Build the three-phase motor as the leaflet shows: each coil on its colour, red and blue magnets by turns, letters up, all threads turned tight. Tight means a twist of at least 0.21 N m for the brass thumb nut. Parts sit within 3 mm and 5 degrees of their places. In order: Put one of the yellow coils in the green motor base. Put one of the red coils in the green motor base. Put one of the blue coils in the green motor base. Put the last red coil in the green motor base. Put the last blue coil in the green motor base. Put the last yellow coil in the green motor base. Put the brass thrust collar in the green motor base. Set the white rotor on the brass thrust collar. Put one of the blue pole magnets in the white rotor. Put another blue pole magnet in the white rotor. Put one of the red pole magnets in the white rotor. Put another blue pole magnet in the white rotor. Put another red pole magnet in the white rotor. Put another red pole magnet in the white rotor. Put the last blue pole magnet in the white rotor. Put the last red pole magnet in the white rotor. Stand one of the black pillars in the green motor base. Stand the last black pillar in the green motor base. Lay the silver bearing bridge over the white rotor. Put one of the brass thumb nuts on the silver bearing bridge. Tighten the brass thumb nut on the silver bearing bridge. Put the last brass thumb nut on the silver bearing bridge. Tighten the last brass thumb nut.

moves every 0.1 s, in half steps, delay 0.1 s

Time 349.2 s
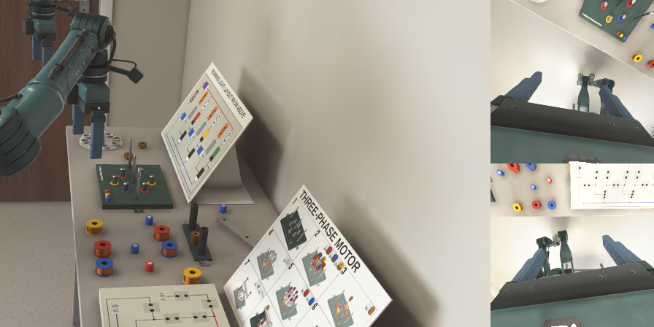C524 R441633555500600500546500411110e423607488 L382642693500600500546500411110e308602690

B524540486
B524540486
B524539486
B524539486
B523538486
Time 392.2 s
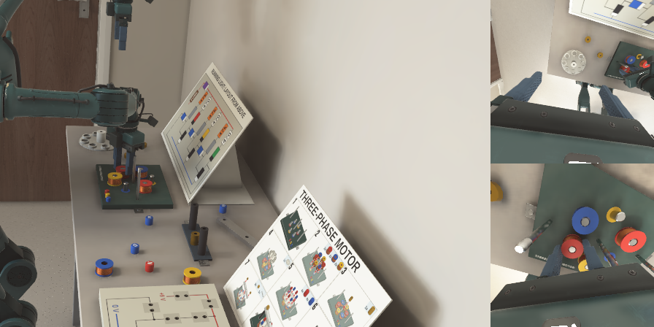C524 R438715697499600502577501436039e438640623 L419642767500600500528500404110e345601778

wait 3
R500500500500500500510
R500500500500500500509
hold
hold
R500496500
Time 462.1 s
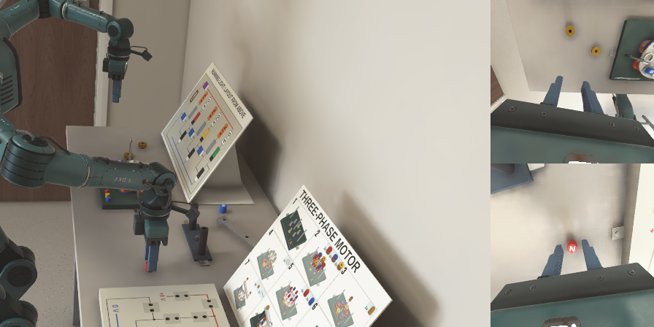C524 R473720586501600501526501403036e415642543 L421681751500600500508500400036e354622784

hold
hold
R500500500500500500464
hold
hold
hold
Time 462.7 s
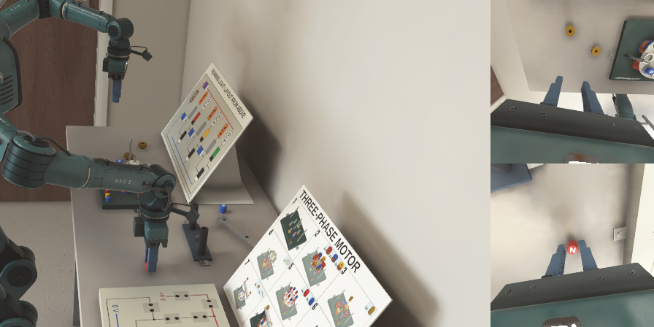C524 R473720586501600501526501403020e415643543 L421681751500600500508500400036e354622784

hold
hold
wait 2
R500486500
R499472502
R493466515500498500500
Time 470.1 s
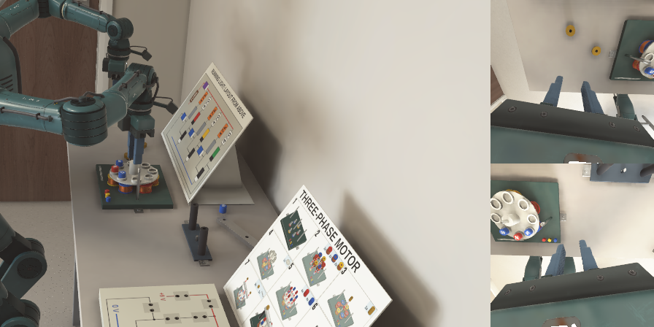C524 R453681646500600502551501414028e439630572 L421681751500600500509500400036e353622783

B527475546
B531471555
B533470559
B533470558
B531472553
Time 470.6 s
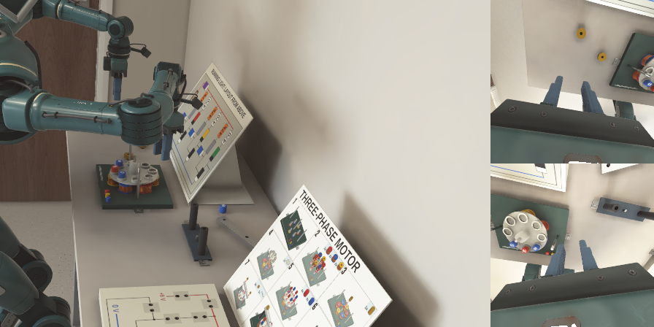C524 R472681660500600502566501425028e473630585 L420681757500600501528500404036e347622775

B526476545
B519482535
B511490521
hold
hold
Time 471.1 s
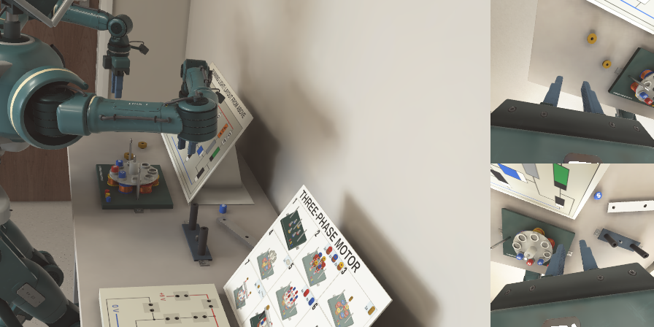C524 R483681671499600501575501434028e490630596 L419681761500600500540500408036e344622770

hold
hold
hold
hold
R500488500502496501500
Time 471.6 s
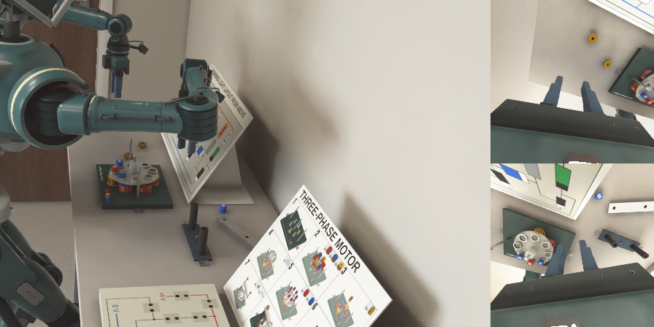C524 R482681671500600502575501434028e490630596 L419681761500600500540500408036e344622770

R501478498502492499500
R502478492502490499500
R508488481504486499500
R515506463507480498500
R521524444509474497500
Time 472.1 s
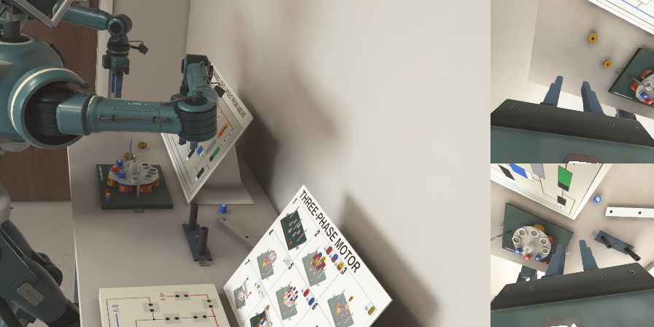C524 R484678667501600506582503443028e489630589 L419681761500600500540500408036e344622770

R526536435511470497500
R529540433511468497500
R534544441511466497500
R541548456511466497508
R548552485511468497500
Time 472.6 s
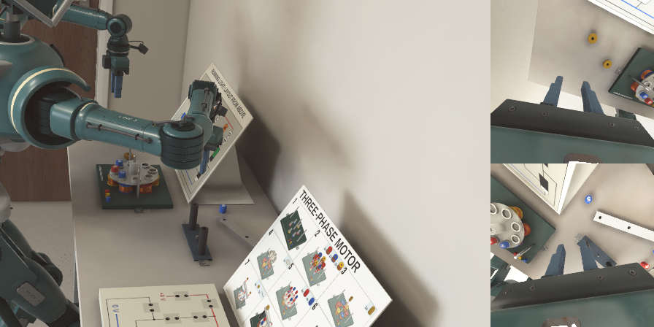C524 R493689652501599517595504470032e483637568 L419681761500600500540500408036e344622770

R554552516511468497500
R551548545511466497500e515510532
R547542560512466495500e520512546
R545536566512468495500
R540536562509470497500
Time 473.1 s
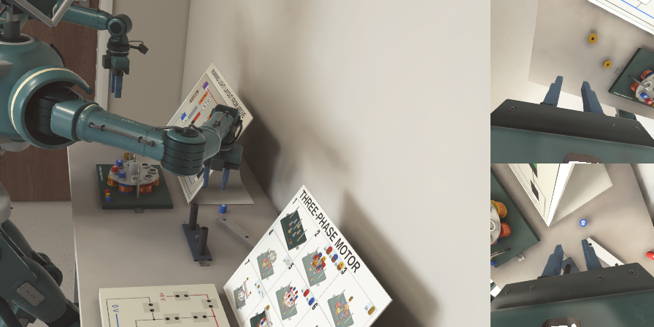C524 R507701662497596527600503501036e486642576 L419681761500600501540500408036e344622770

R531534549509474497500
R519532533509480497500
R510526516507486498500
R502520507502492499500
R499512502
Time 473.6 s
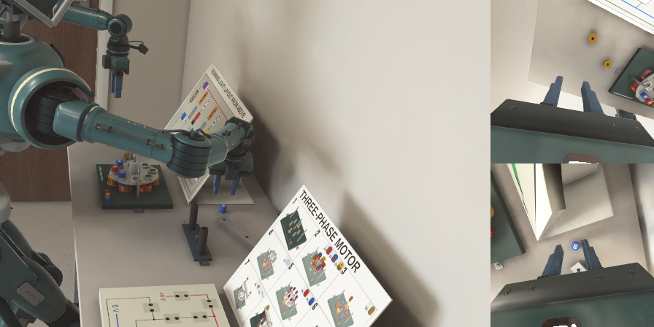C524 R511709670494595532598500518036e488647583 L419681761500600501540500408036e344622770

hold
hold
hold
R502510494
R505520491
R505532489
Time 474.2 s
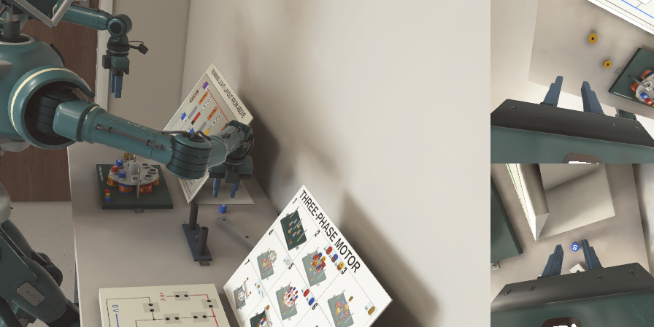C524 R512712669494595531598500518036e488648583 L419681761500600500540500408036e344622770

R502538492
R501534496
R501524498
hold
hold
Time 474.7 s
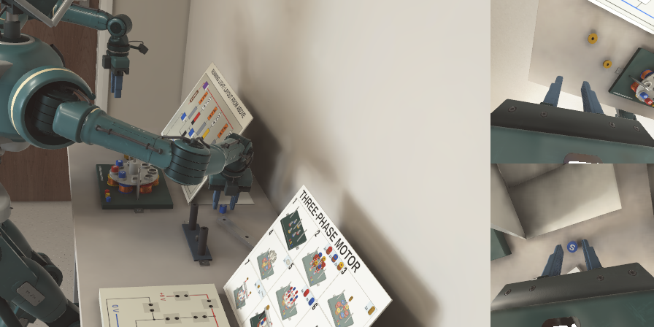C524 R512719668494595531598500518036e487651583 L419681761500600500540500408036e344622770

R500500500500500500464
hold
hold
hold
hold
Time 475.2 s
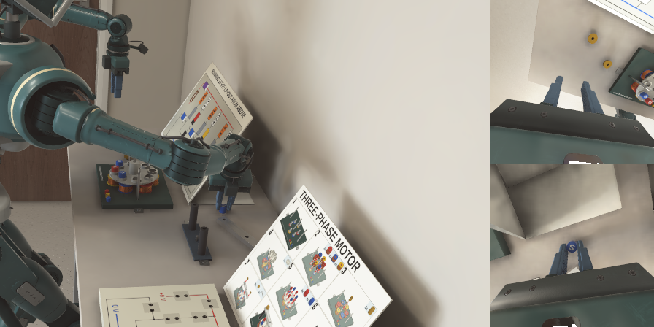C524 R512719668494595531598500518018e487651583 L419681761500600500540500408036e344622770

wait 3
R500486500500502500500
R500468500500508500500e500482492
R502438501501516498500e500468485
R498418499500524500500e500464485
R485420495500526500500e496470478
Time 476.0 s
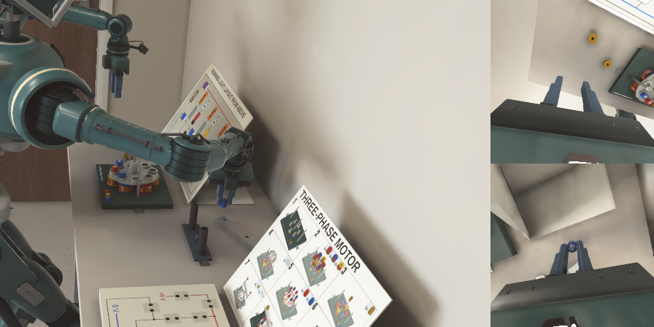C524 R512710668497595532600499509018e487645580 L419681761500600500540500408036e344622770

R462436493500526500500e494474473
R435462488500526500500e490482465
R411482490499530502500e490488470
R404494513499532502500
R407498539500532500500
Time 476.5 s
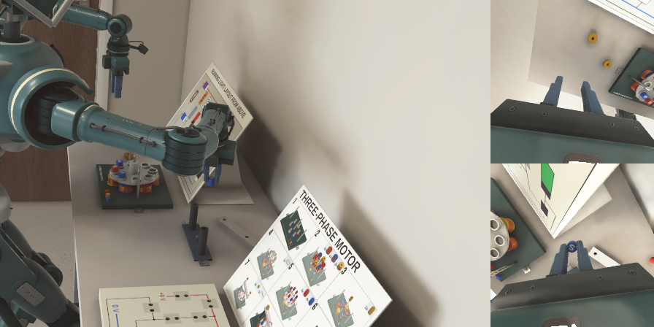C524 R497698666505595532599500483018e486641574 L419681761500600500540500408036e344623770

R412500561500532500500
R416500569501534502500
R420500572501534502500
R420500572502532501500
R420500572500532500500e503502622
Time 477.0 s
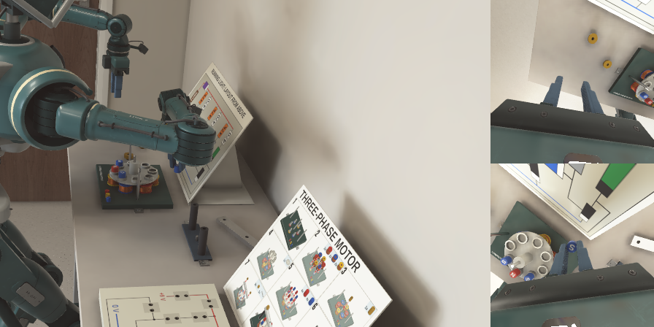C524 R474698682513595529589501455018e490643598 L419681761500600501540501408036e344623770

R423498569500532500500e496496618
R433498561502528501500
R445502550502524501500
R463510533502520501500
R478522518500514500500
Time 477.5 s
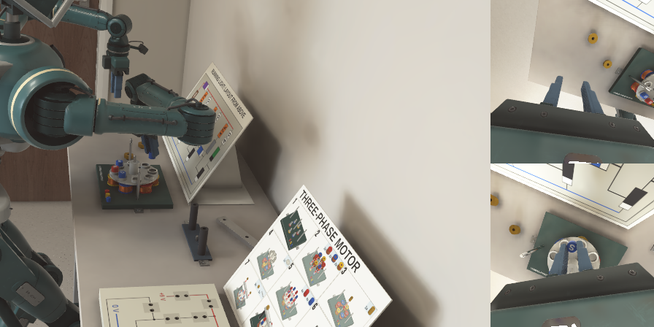C524 R455698698520595525575502434018e487644623 L419681761500600501540501408036e344622770

R492528506500508500500
R499524502
R500514500
hold
hold
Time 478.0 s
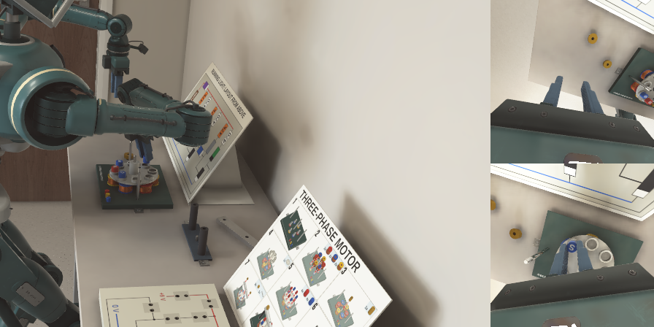C524 R453703699521595524571502430018e486646625 L419681761500600501540500408036e344622770

hold
R500500500
R499502498498502501500
R499504498
R498506499
R498506499
R500508500
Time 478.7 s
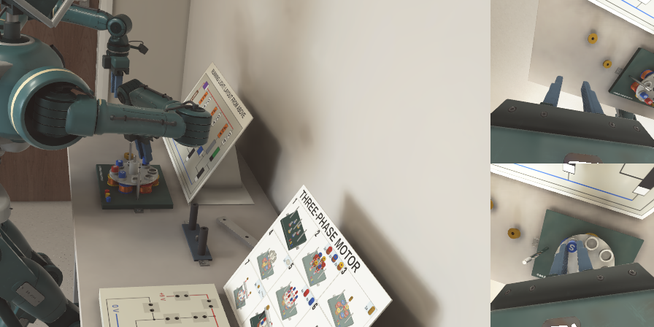C524 R453704699521595522571501429018e486647626 L419681761500600500540500408036e344622770

R500508500
R500510500
R500510500
R500508500
R500506500
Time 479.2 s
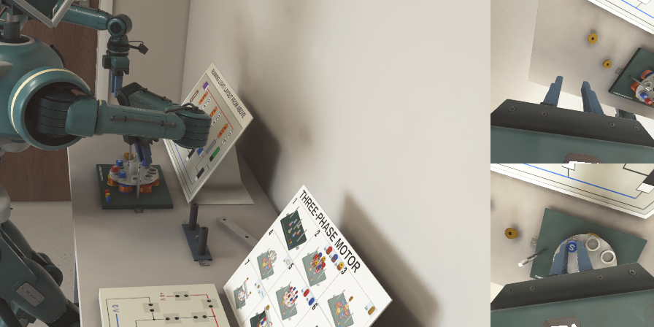C524 R453707699521595523571501429018e486648626 L419681761500600500540500408036e344622770

hold
hold
hold
R500502500500500500510
hold
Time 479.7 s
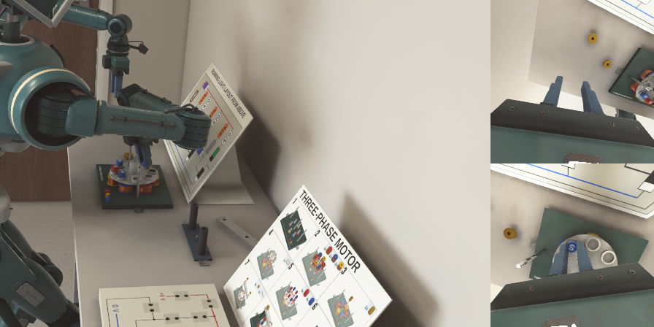C524 R453707699521595523571501429019e486649626 L419681761500600500540500408036e344622770

hold
hold
R500492500
R500478500
R503466497500502500500
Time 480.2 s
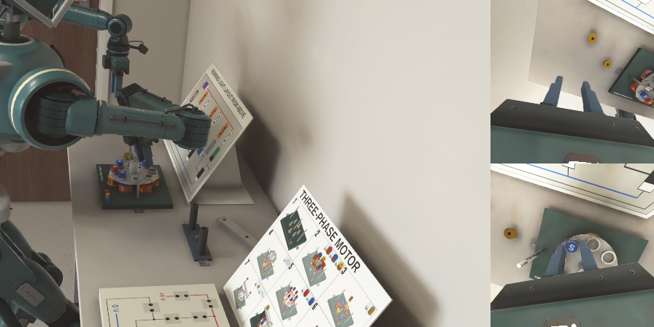C524 R453705699521595523571501429028e486648626 L419681761500600500540500408036e344622770

R507462492500504500500
R522472477500506500500e511476472
R542488456499506502500
R560502439499508502500
R573506426498510501500
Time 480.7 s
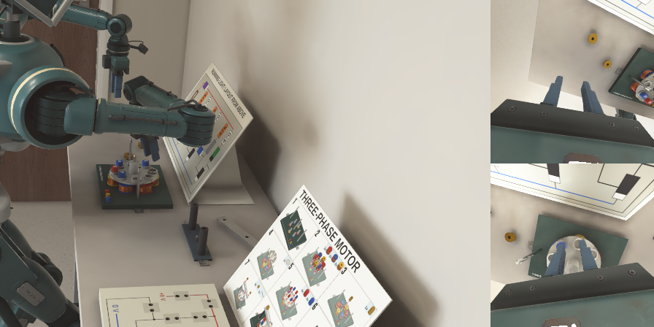C524 R462700690521595521567502426028e489644614 L419681761500600500540500408036e344622770

R576506421498512501500
R577506419499512502500
R578508421499510502500e493492398
R581508424498510501500
R584506429498512501500
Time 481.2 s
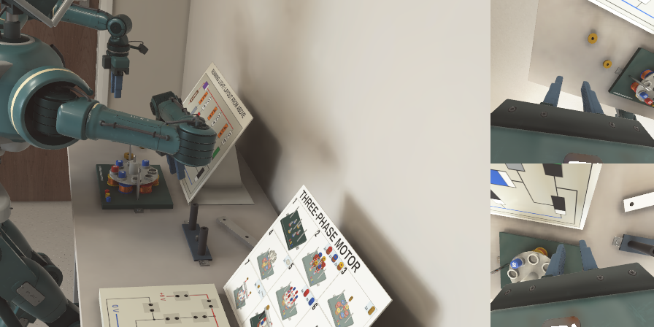C524 R483702670522596518559502419028e489643587 L419681761500600500540500408036e344622770

R588506431498512501500
R589506435498512501508
R592506438498512501500
R595506443499512502500e484492457
R598506446499510502500
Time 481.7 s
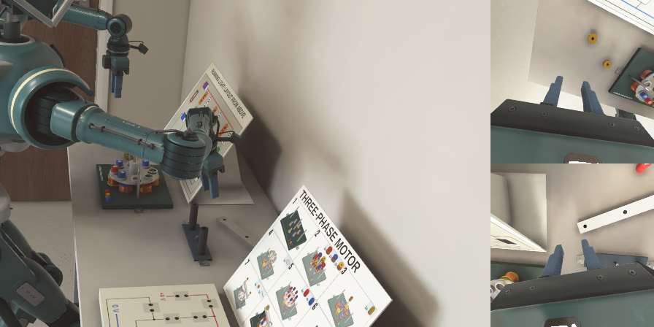C524 R508703653522596515550502413036e484642571 L419681761500600500540500408036e344622770

R601506451498510499500
R601508456498512499500
R603506458499512502500
R603504458499510502500
R598504461498510499500
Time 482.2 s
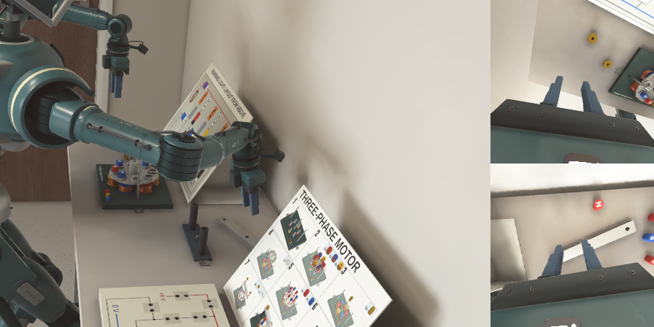C524 R535705641522597512541502409036e484643571 L419681761500600500540500408036e344622770

R590504467498510499500e513498531
R571508473500508500500
R549512482500506500500
R528520490498504499500
R511524497
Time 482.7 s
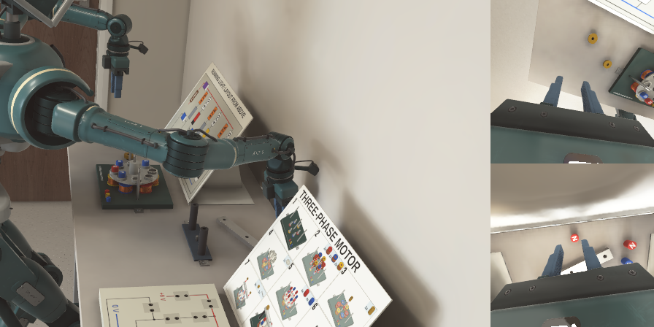C524 R552708635522597510535501406036e487644578 L419681761500600501540500408036e344622770

R502520499500502500500
R500510500500502500500
hold
hold
hold
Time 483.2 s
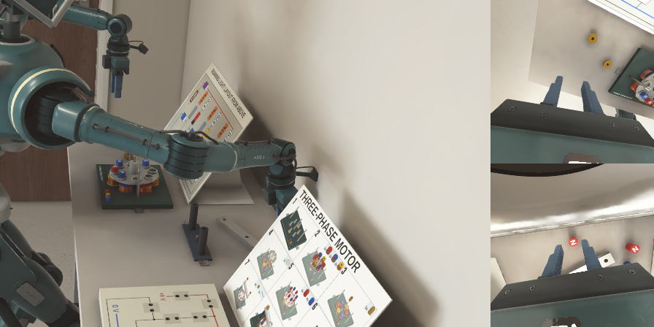C524 R553710635522597509534501406036e487645578 L419681761500600500540500408036e344622770

R506498502502506494500
R512498502503510490500
R514498502503512490500
R514500502502510492500
R508500502501506496500
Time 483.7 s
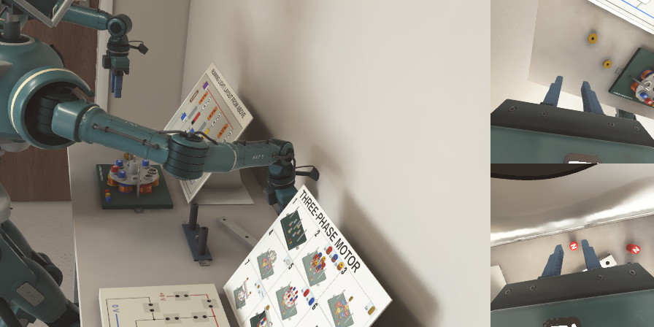C524 R555710635529595509527501404036e487645578 L419681761500600500540500408036e344622770

hold
hold
R496510499
R492520498
R490534497
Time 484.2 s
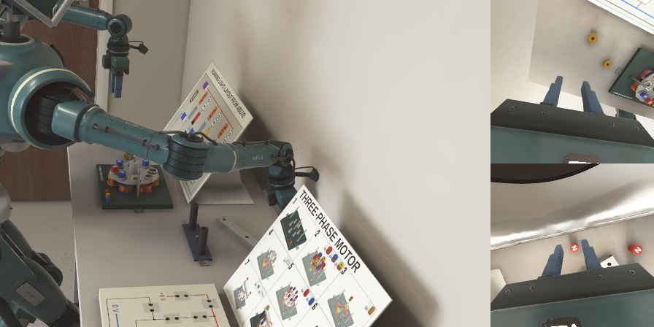C524 R555712635529595509526501403036e486646578 L419681761500600500540500408036e344622770

R492540498
R496534499
R498522499
R500510500
hold
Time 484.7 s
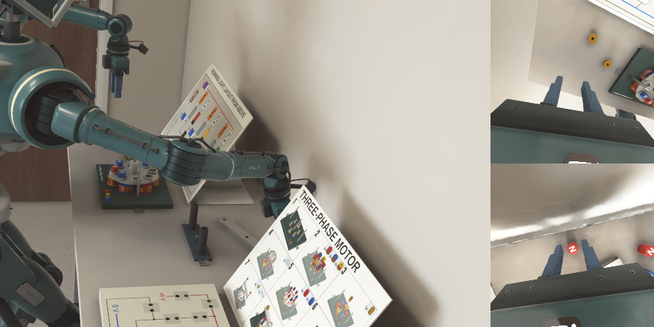C524 R554719635529595509526501403036e486649578 L419681761500600500540500408036e344622770

hold
R500500500500500500464
hold
hold
hold
hold
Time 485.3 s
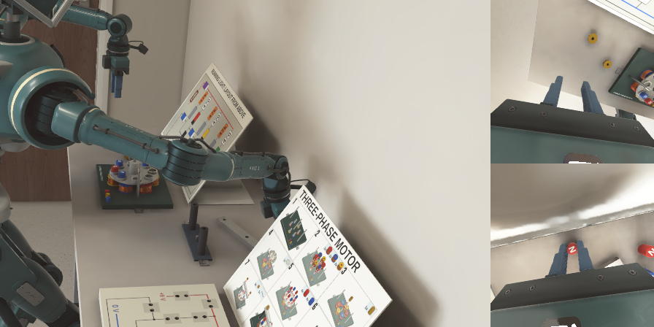C524 R554719635529595509526501403019e486649578 L419681761500600500540500408036e344622770

hold
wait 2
R500486500
R498474501500498500500
R488468505
R472472510500496500500
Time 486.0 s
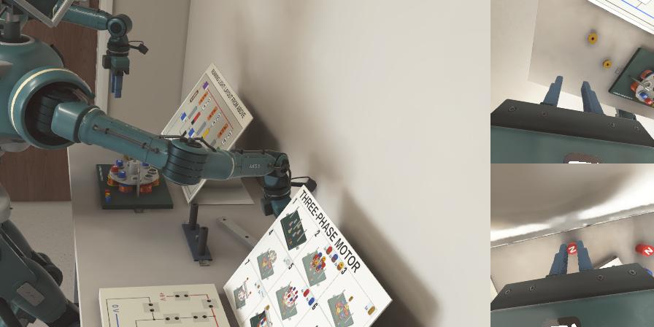C524 R553716635529595509527501404018e486647577 L419681761500600500540500408036e344622770

R447478517500494500500e493480475
R423484527500492500500
R409486533500492500500
R402486533500492500500
R400484534500492500500
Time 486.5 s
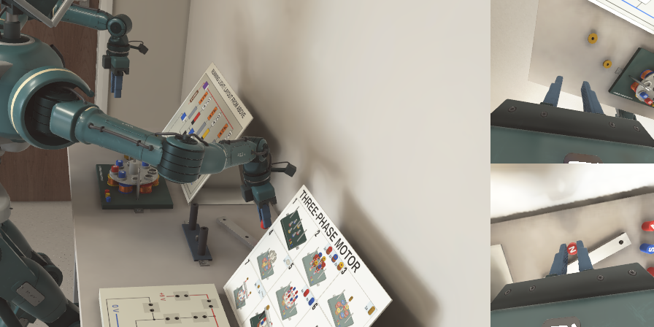C524 R535711641529595511532501405018e484644569 L419681761500600500540500408036e344622770

R401486537500492500500
R402486541501490502500
R405486544501490502500
R408486549500490500500e513492527
R408486554500492500500e517494541
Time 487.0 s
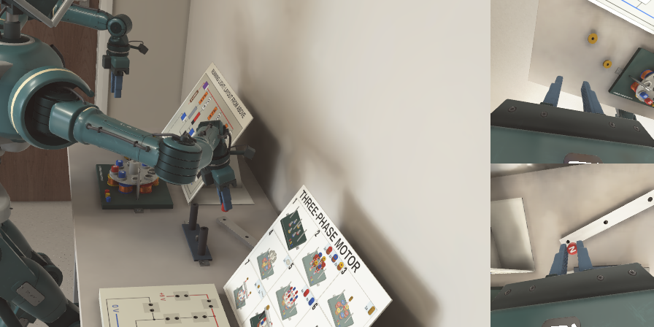C524 R509707651528595514540501408018e484643571 L419681761500600501540500408036e344622770

R412486557500492500500
R415486560499490502500
R420486565500490500500
R420486570500492500500e519502581
R424486573500492500500e516498593
